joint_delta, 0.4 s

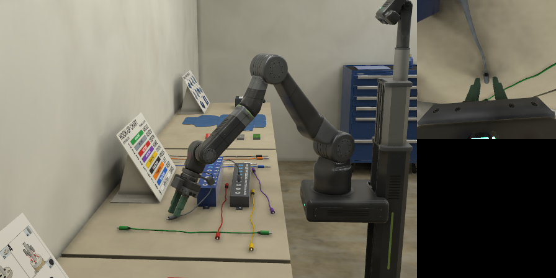R joints -31 50 79 10 21 164, 641 293 827, 39 31 -87, -62 78 0, 28. Torso joints 406. Base. Camera 376 1846 1487, 9 -96 -25, -100 -8 -2

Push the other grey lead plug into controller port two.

R501516494506490493500 B500500500
